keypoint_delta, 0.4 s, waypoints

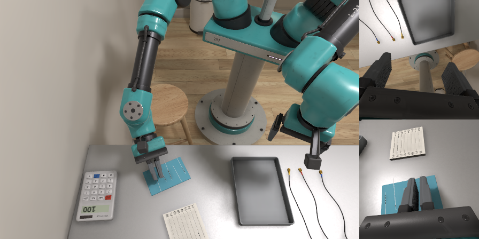R -59 667 243, 31 51 -80, -93 0 -36, 7. L 290 519 277, 0 100 0, -90 0 44, 94. Camera 712, 1 84 55, 100 -1 0

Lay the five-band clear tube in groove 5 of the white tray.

R491520509506499503498500499 L500500500
